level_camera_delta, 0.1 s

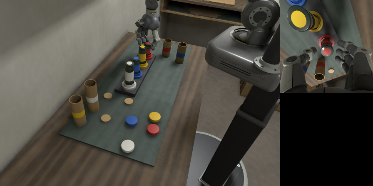R 78 592 1100, -1 100 1, -61 -1 80, 64, tips 0 -44 176, 30 43 178, 0 43 178, -30 43 178. Base. Camera 720, 3 67 74, 100 -5 0

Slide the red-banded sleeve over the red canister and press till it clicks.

R517474510500488500504t500498500i500502500m500502500r500502500 B500500500
